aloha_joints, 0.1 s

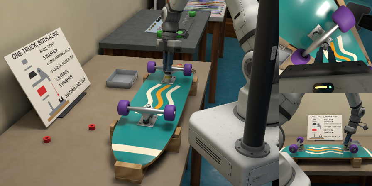R joints -2 36 102 13 53 70, 560 61 955, -19 17 -97, -96 -25 14, 13. Torso joints 553. Base. Camera -651 718 1489, 83 -36 -43, -41 -91 -3
[-0.041, 0.636, 1.778, 0.226, 0.925, 1.220, 0.12, 0.553, 0.000, 0.000, 0.000]

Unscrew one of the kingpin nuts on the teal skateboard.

[-0.042, 0.633, 1.785, 0.216, 0.923, 0.704, 0.08, 0.553, 0.000, 0.000, 0.000]
